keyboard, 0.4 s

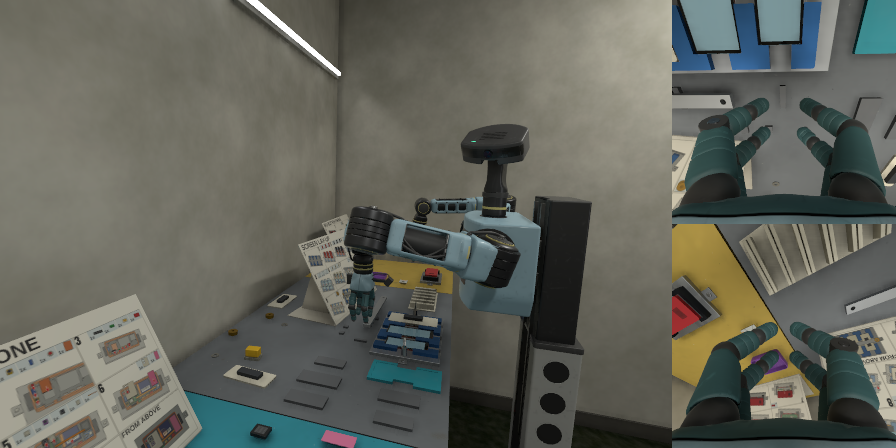R 334 359 1522, -13 98 12, -69 0 -72, 12, tips 19 -14 131, 19 14 131, -19 14 131, -19 -14 131. L 88 432 1054, 1 100 0, -33 0 -94, 31, tips 19 24 131, 19 -23 131, -19 -24 131, -19 23 131. Base. Camera 521, 0 15 99, 100 -2 0

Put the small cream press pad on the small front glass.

R> x1 L> a78 f3 s53 e1
